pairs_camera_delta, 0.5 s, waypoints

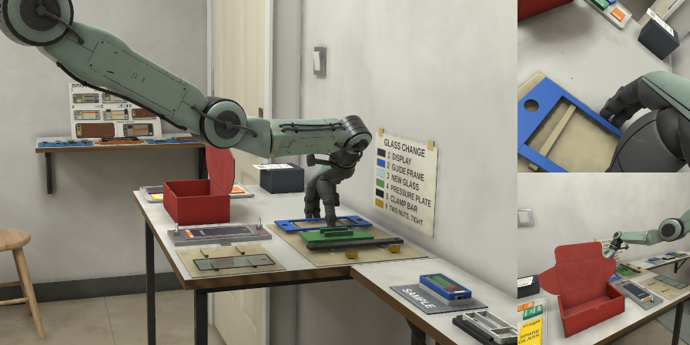R 157 119 1734, -1 98 18, -29 -18 94, 100, tips 19 -4 149, 31 115 150, 8 116 150, -13 48 80. Camera 1288, 1 -98 -18

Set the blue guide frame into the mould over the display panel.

position x=+0 y=+0 z=+0 grip=-12 thumb thumb_x=+1 thumb_y=+8 thumb_z=+0 index index_x=+0 index_y=-8 index_z=+0 middle middle_x=+0 middle_y=-4 middle_z=-1 ring ring_x=+0 ring_y=+0 ring_z=-3
